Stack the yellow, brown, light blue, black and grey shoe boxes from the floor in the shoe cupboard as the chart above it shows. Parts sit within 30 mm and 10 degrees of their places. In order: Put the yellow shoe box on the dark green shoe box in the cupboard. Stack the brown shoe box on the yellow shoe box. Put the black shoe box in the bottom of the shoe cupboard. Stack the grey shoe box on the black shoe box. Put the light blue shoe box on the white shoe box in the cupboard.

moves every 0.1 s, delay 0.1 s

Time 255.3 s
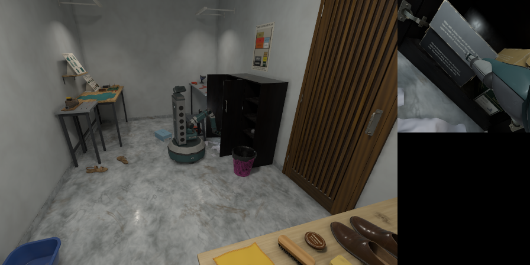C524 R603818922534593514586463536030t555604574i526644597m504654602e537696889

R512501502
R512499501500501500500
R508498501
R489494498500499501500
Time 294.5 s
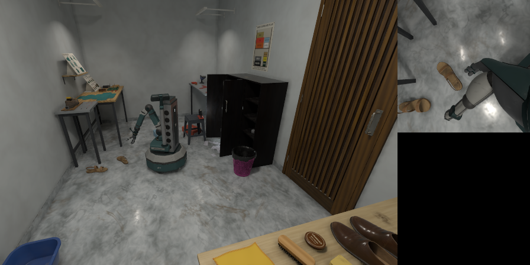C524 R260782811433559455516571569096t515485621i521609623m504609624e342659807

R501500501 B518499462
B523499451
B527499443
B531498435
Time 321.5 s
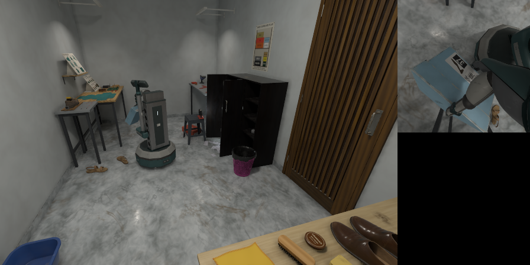C524 R264696921435567534565573481096t515491623i521612619m505611621e333619838

R499477497e501479498
R499477497e501479499
R498477498e501479499
R498479498e500479499
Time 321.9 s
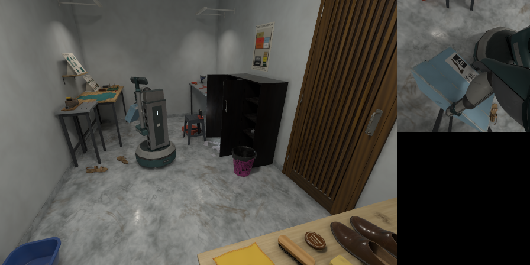C524 R264687920435567534565573481096t515491623i521612619m505611621e333610838

R498477498e501479499
R498477497e501479499
R498476497i499467506m500484502e501479499
R498477498e501479499
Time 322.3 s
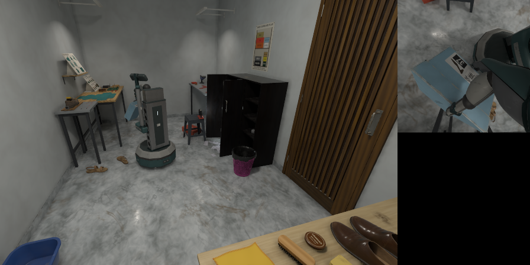C524 R264678921435567534565573481096t515491623i521612619m505611621e333601838

R499478498e501479499
R499477498e501479499
R498477498e501479499
R498477498e501479499
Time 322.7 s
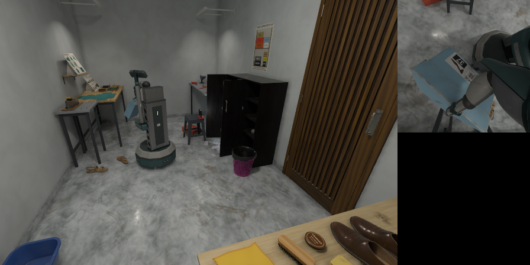C524 R264668921435567534565573481096t515491623i522612619m505611621e333592838

R498477497e501479499
R499477497e501479499
R498478498e501479499
R498478498e500479499
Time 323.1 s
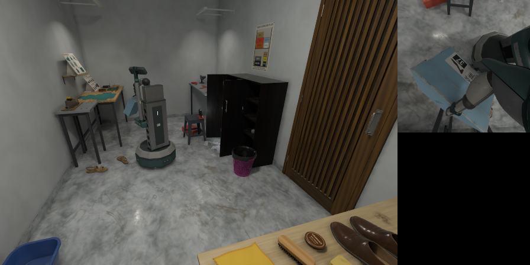C524 R264659920435567534565573481096t515491623i522612619m505611621e333583838

R498477498e501479499
R499476497e501479499
R498477498e501479499
R498477498e501479499
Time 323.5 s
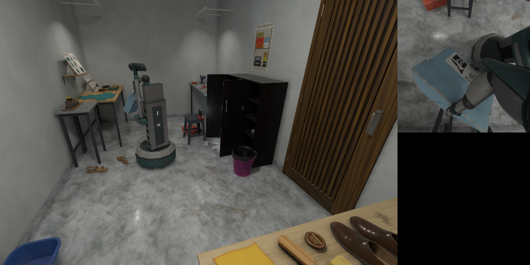C524 R264650921435568534565573481096t515491623i522612619m505611621e333573838

R498478498e501479499
R499478497e501479499
R499478497e501479499
R498479498e500479499
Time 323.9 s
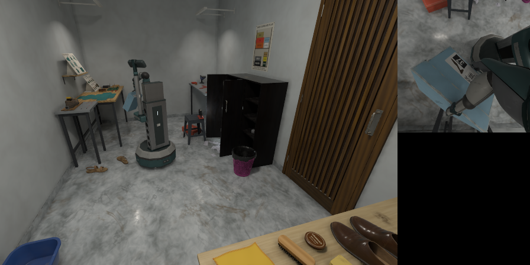C524 R264641921435567534565573481096t515491623i522612619m505611621e333564839

R498482498e500479500
R498486498e500483500
R499489497e501489499
R499492497t500525502m499484503e500494499
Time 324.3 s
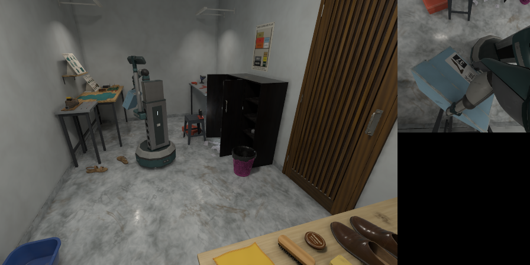C524 R264634921434567534565573481096t515491623i522612619m505611621e333556839

hold
hold
Ri499466506
hold
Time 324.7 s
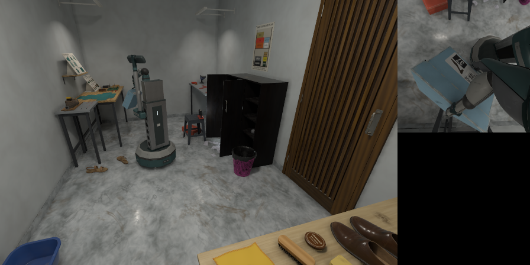C524 R264633920435568534565573480096t515490623i522612620m505611622e333554839

hold
R498496498
R498491498e501494499
R498487498e501488499
R499487497e501488499
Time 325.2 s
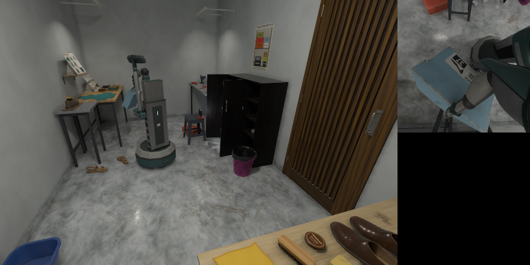C524 R264631921435567534565573481096t515490623i522611620m505611622e333553839

hold
hold
R498498498
hold
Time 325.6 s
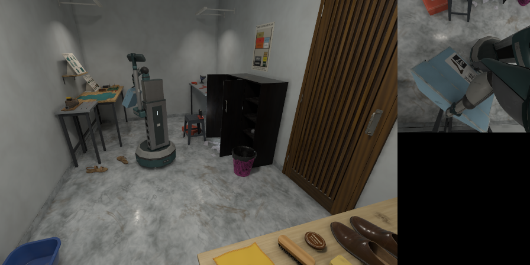C524 R264629920435568534565573480096t515489623i522611620m505611622e333550839

R498498498
hold
B500500496
B500500488
B500500480
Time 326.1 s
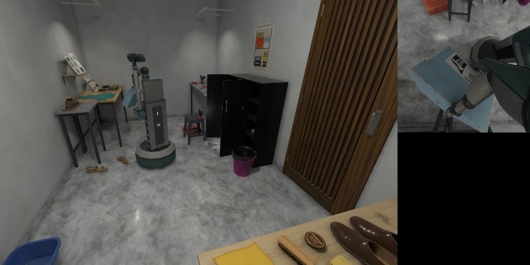C524 R264628921435567534565573480096t515489623i522611620m505611622e333550839

R499498498 B500500472
B500500465
B500500458
B500500451
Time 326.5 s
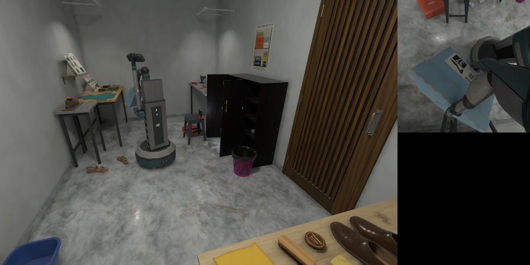C524 R272628927438567539563573475096t515489623i522611620m505611622e334550840

R499498499 B500500445
B500500440
B500500435
B500500430
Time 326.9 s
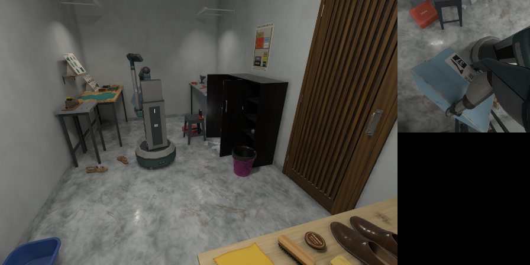C524 R290628938445567549559573465096t515489623i522611620m505611622e337550841

B500500425
B500500422
B500500419
B500500418
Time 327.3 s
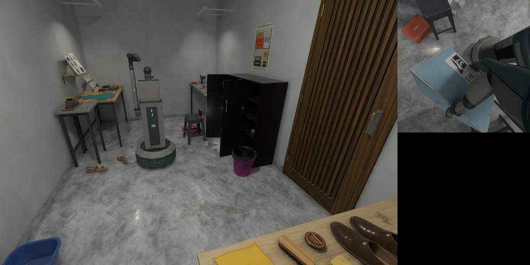C524 R317628947457567560550573453096t515489623i522611620m505611622e341550843

B500500416
B500500416
R498498499 B500500416
B500500417
